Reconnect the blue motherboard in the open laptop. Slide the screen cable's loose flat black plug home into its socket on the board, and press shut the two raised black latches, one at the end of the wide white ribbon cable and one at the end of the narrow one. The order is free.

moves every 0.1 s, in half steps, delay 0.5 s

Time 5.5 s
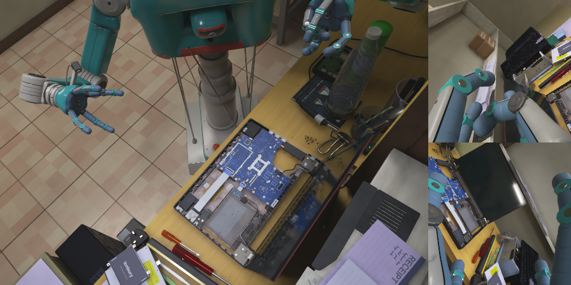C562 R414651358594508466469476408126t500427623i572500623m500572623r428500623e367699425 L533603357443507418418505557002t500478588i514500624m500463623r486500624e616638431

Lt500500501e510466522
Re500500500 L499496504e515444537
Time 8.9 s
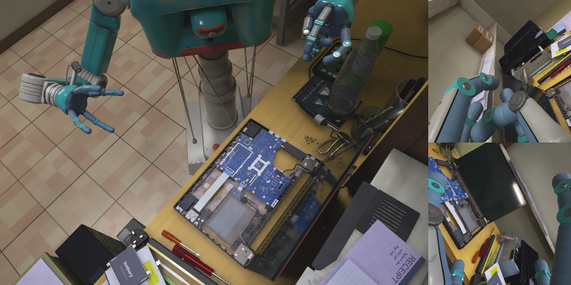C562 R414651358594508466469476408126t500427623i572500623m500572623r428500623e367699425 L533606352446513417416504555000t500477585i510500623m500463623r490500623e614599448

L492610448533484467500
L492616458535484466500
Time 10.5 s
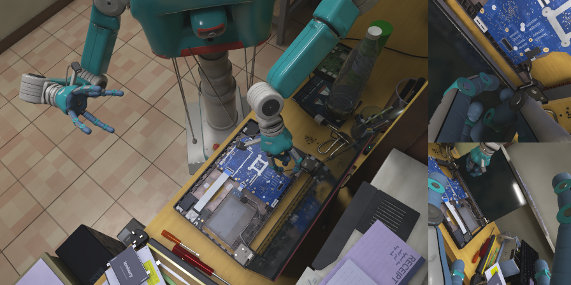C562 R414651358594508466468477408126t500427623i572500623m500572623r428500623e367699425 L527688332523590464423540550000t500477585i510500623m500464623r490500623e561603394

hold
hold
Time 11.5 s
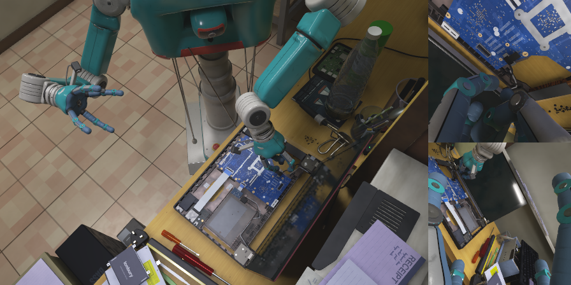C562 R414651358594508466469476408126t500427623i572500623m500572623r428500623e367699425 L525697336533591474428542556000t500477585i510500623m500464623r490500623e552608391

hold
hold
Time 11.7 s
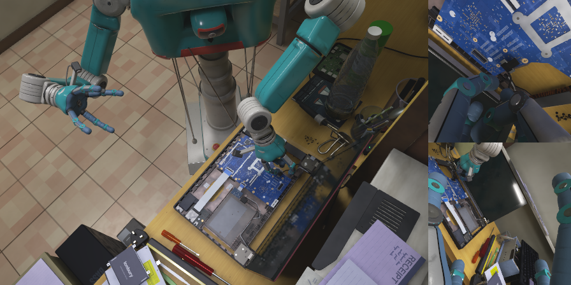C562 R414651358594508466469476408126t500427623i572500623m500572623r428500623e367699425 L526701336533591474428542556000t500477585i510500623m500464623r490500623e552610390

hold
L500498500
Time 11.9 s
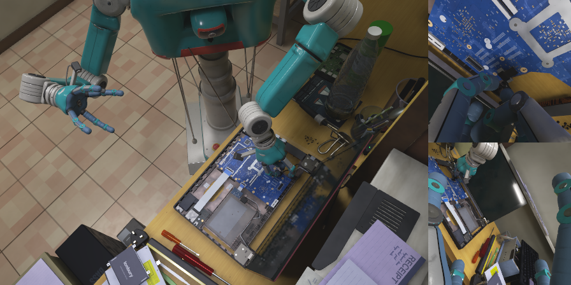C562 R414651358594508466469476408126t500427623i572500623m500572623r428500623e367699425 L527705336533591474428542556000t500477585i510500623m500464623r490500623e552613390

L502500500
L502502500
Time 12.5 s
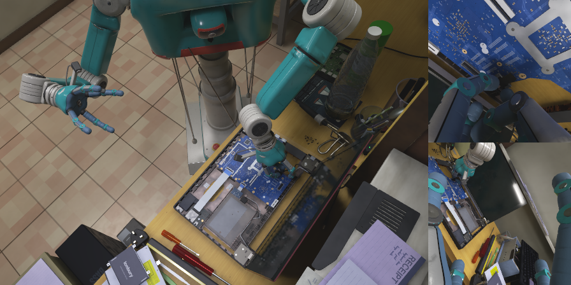C562 R414651358594508466469476408126t500427623i572500623m500572623r428500623e367699425 L527707336533591474428542556000t500477585i510500623m500464623r490500623e552615389

L500502502
L500502502
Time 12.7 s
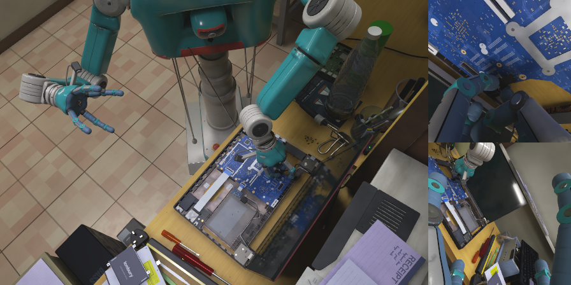C562 R414651358594508466469476408126t500427623i572500623m500572623r428500623e367699425 L527707336533591474428542556000t500477585i510500623m500464623r490500623e552615389

L500504502
L500498502
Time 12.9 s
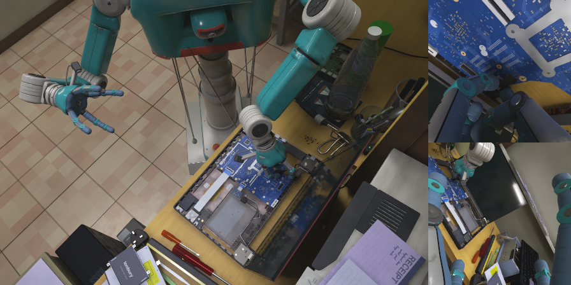C562 R414651358594508466469476408126t500427623i572500623m500572623r428500623e367699425 L527708336533591474428542556000t500477585i510500623m500464623r490500623e552616389

hold
Li501500499
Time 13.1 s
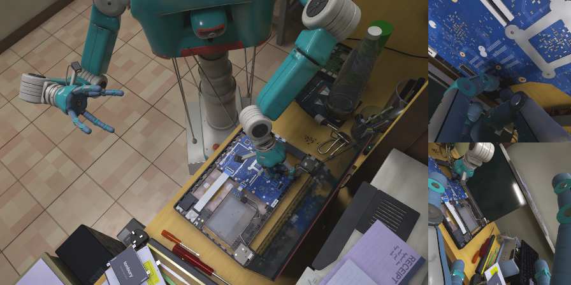C562 R414651358594508466469476408126t500427623i572500623m500572623r428500623e367699425 L527708336533591474428542556000t500477585i510500623m500464623r490500623e552616389

Lr499500499
Li501500500r498500500
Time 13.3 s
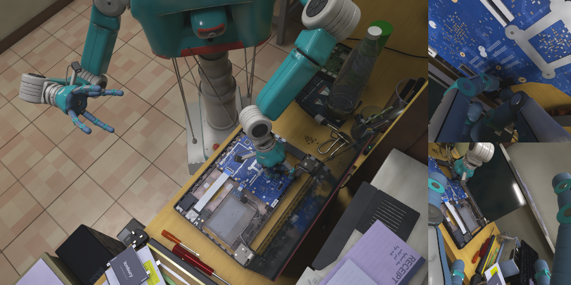C562 R414651358594508466469476408126t500427623i572500623m500572623r428500623e367699425 L527708336533591474428542555000t500477585i510500623m500464623r490500623e552616389

hold
Li500500501r498500501
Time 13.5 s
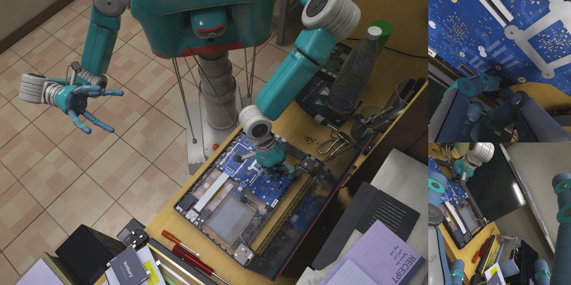C562 R414651358594508466469476408126t500427623i572500623m500572623r428500623e367699425 L527708336533591474428542556000t500477585i510500623m500464623r490500623e552616389

hold
Li499500501r500500501
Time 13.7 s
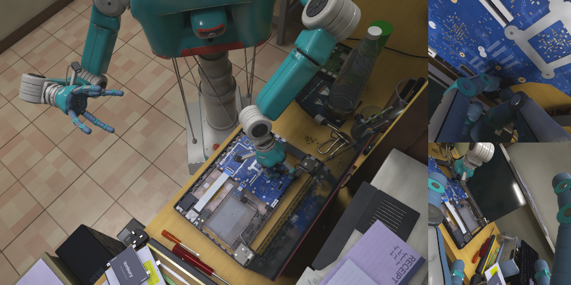C562 R414651358594508466469476408126t500427623i572500623m500572623r428500623e367699425 L527708336533591474428542556000t500477585i510500623m500464623r490500623e552616389

Lr502500501
L502498500r503500500
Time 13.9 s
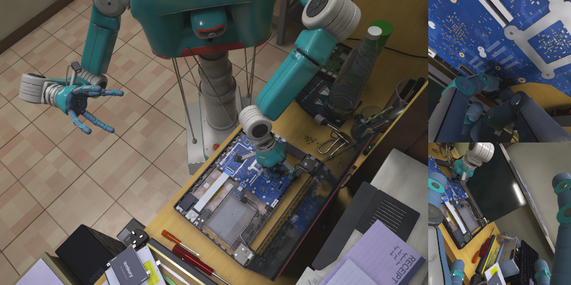C562 R414651358594508466469476408126t500427623i572500623m500572623r428500623e367699425 L527708336533591474428542556000t500477585i510500623m500464623r490500622e552616389

Lr503500500
Lr503500499
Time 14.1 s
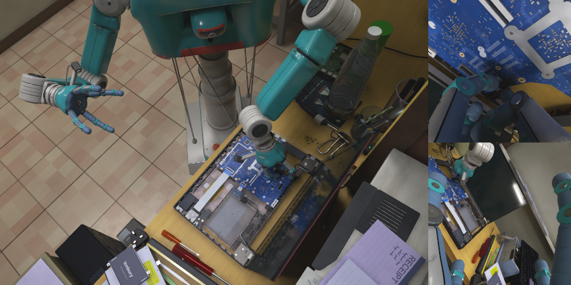C562 R414651358594508466469476408126t500427623i572500623m500572623r428500623e367699425 L527708336533591474428542556000t500477585i510500623m500464623r489500623e552616389

Li493500496r507500497
Li491500495r509500495
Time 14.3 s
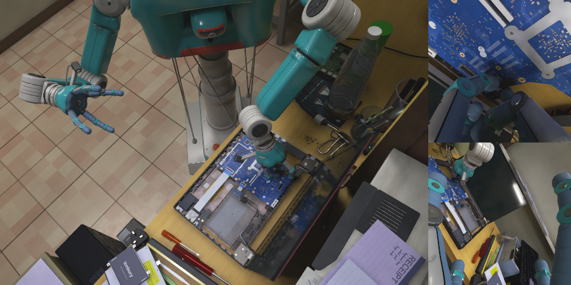C562 R414651358594508466469476408126t500427623i572500623m500572623r428500623e367699425 L527708336533591474428542556000t500477585i510500623m500464623r489500623e552616389

Lr509500495
Li491500495
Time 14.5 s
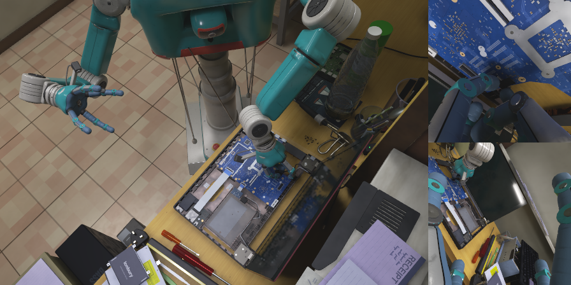C562 R414651358594508466469476408126t500427623i572500623m500572623r428500623e367699425 L527708336533591474428542556000t500477585i509500624m500464623r491500624e552616389

hold
hold
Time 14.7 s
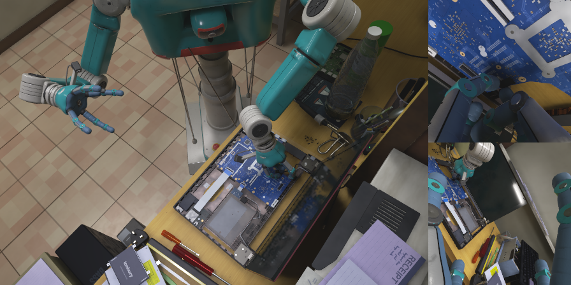C562 R414651358594508466469476408126t500427623i572500623m500572623r428500623e367699425 L527708336533591474428542556000t500477585i509500624m500464623r492500623e552616389

hold
hold
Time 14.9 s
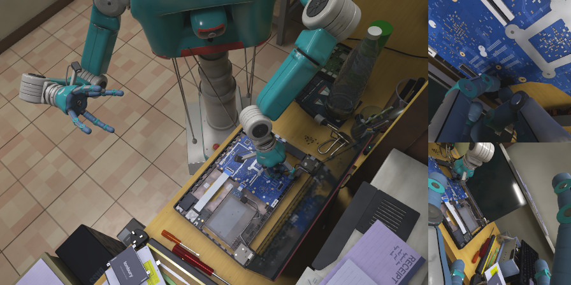C562 R414651358594508466469476408126t500427623i572500623m500572623r428500623e367699425 L527708336533591474428542556000t500477585i508500623m500464623r492500623e552616389

hold
hold
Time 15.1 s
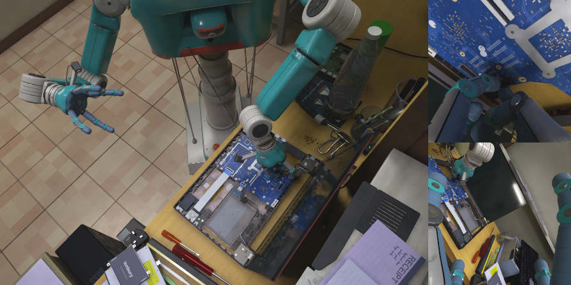C562 R414651358594508466469476408126t500427623i572500623m500572623r428500623e367699425 L527708336533591474428542556000t500477585i508500623m500464623r492500623e552616389

L500492502
L500488500
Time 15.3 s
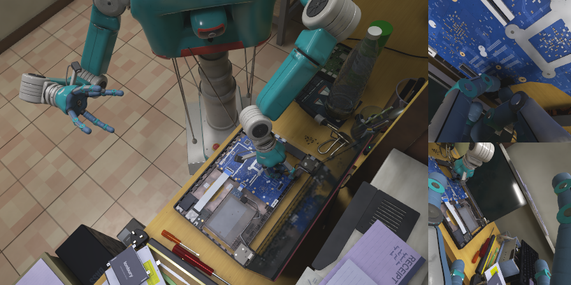C562 R414651358594508466469476408126t500427623i572500623m500572623r428500623e367699425 L527708336533591474428542556000t500477585i508500623m500464623r492500623e552616389

L499486494
L498486487500502500500
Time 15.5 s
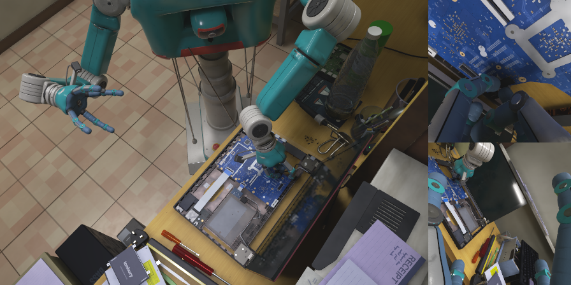C562 R414651358594508466469476408126t500427623i572500623m500572623r428500623e367699425 L527708336533591474428542556000t500477585i508500623m500464623r492500623e552616389

L497488481
L498492477
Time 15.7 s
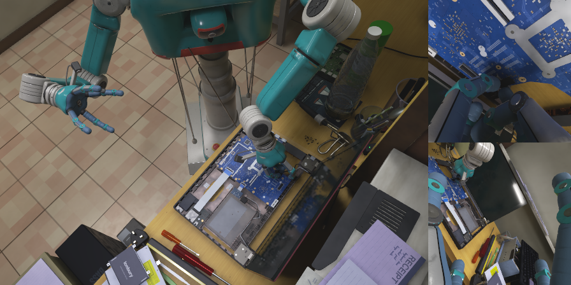C562 R414651358594508466469476408126t500427623i572500623m500572623r428500623e367699425 L527708336533591474428542556000t500477585i508500623m500464623r492500623e552616389

L497496475500502500500
L497500475
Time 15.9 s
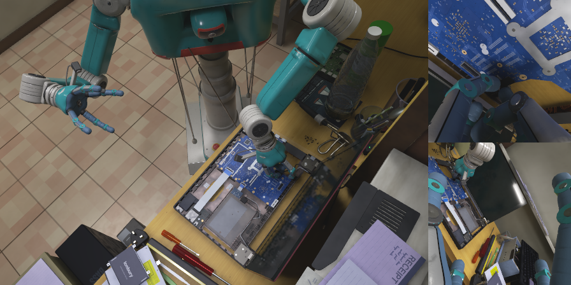C562 R414651358594508466469476408126t500427623i572500623m500572623r428500623e367699425 L527707336533591474428542556000t500477585i508500623m500464623r492500623e552615389

L498502479500502500500
L499504484
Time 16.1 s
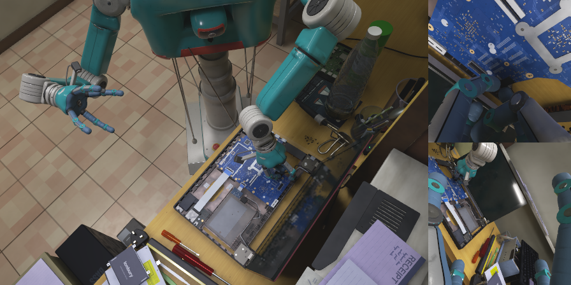C562 R414651358594508466469476408126t500427623i572500623m500572623r428500623e367699425 L527706333533591474429542556000t500477585i508500623m500464623r492500623e552615389

L498502491498502500500
hold
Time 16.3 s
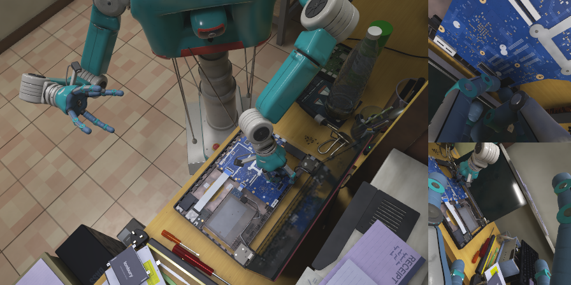C562 R414651358594508466469476408126t500427623i572500623m500572623r428500623e367699425 L527705331533591474429542556000t500477585i508500623m500464623r492500623e551617389

hold
hold
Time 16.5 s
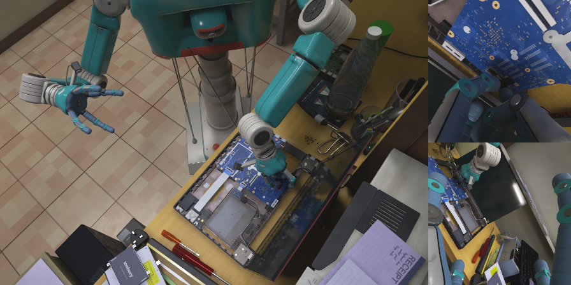C562 R414651358594508466469476408126t500427623i572500623m500572623r428500623e367699425 L526706328533591474429542557000t500477585i508500623m500464623r492500623e550619388

L500500500
hold
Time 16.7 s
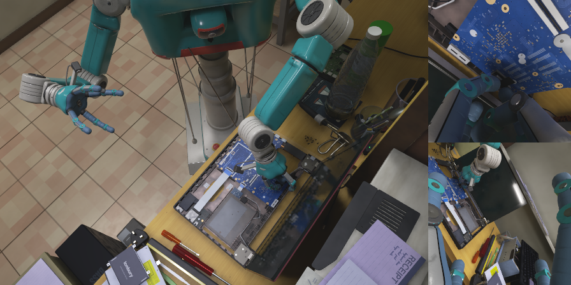C562 R414651358594508466469476408126t500427623i572500623m500572623r428500623e367699425 L526707326532591474430542557000t500477585i508500623m500464623r492500623e549620388

L500502502
hold
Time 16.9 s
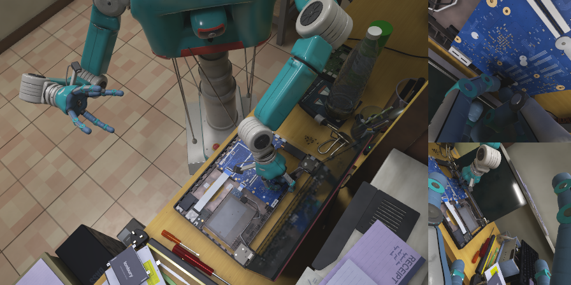C562 R414651358594508466469476408126t500427623i572500623m500572623r428500623e367699425 L526707326532591473430542558000t500477585i508500623m500464623r492500623e549621388

L502500502
hold
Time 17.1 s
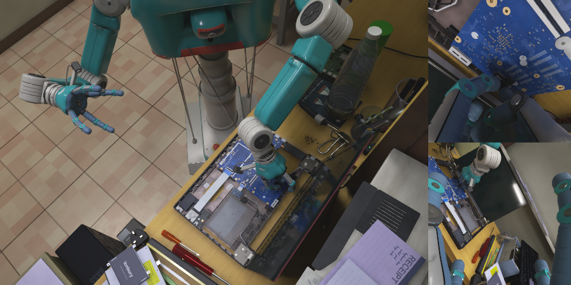C562 R414651358594508466469476408126t500427623i572500623m500572623r428500623e367699425 L526707326532591473430542558000t500477585i508500623m500464623r492500623e549621388

L502498500
L502500500
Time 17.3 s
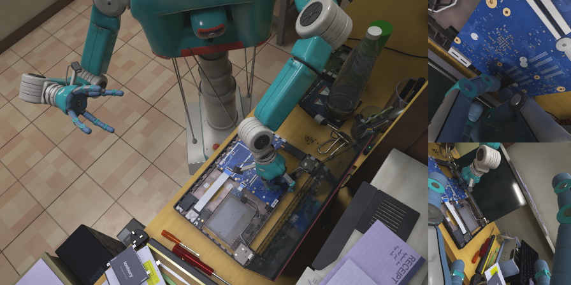C562 R414651358594508466469476408126t500427623i572500623m500572623r428500623e367699425 L526707326532591473430542558000t500477585i508500623m500464623r492500623e549621388

hold
hold
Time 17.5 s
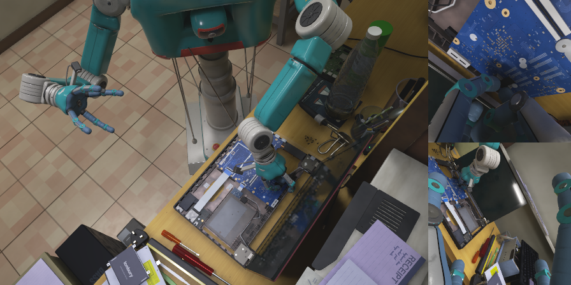C562 R414651358594508466469476408126t500427623i572500623m500572623r428500623e367699425 L526708326532591473430542557000t500477585i508500623m500464623r492500623e549621388

L504498501
hold
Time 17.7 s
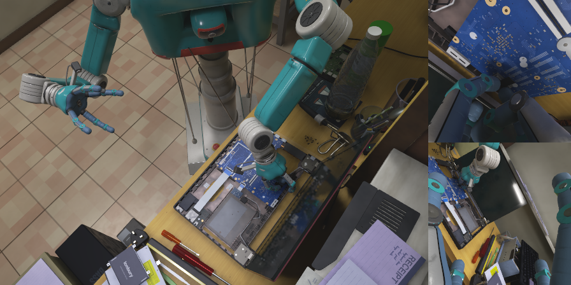C562 R414651358594508466469476408126t500427623i572500623m500572623r428500623e367699425 L526708326532591473430542557000t500477585i508500623m500464623r492500623e549621388

L504500501
hold
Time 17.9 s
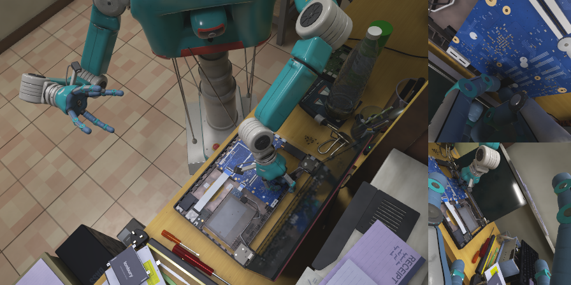C562 R414651358594508466469476408126t500427623i572500623m500572623r428500623e367699425 L526708326532591473430542558000t500477585i508500623m500464623r492500623e549621388

hold
hold
L500500502
